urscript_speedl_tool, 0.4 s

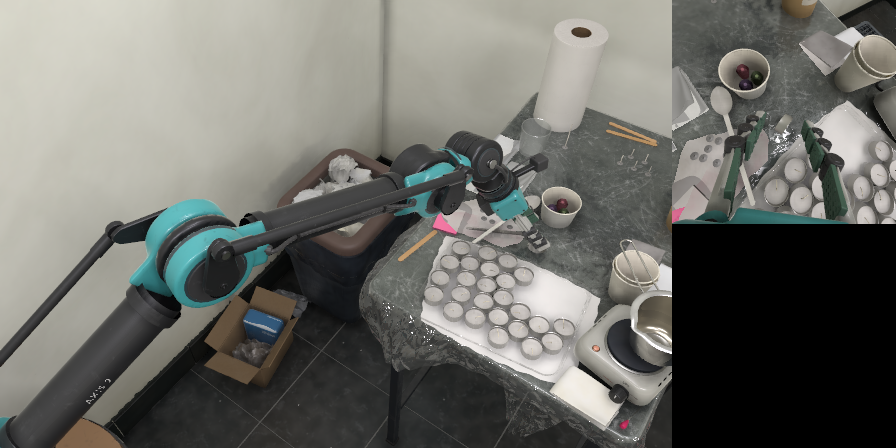R 346 932 791, 57 82 6, 10 0 -99, 55. Camera 993, -3 75 66, 100 4 0

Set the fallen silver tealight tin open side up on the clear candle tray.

speedl(in_tool([0.012, 0.009, -0.013, 0.40, 0.00, -0.55]), a=5)
rq_move(133)
